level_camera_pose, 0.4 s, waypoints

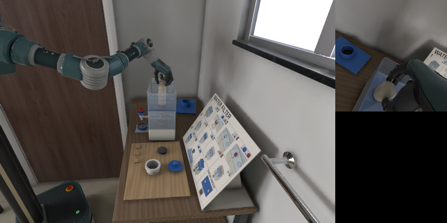R -28 363 983, -10 98 15, 99 11 -6, 34, tips 14 23 124, 24 72 125, 6 71 125, -10 40 63, -21 39 56. Base. Camera 628, 0 49 87, 100 0 0
R493591496490598515599511494034t500500500i500500500m500500500r500500500l500500500 B500500500

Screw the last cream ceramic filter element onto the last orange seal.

R493591496505598517561510421019t502512497i499492498m500494498r500500496l500501497
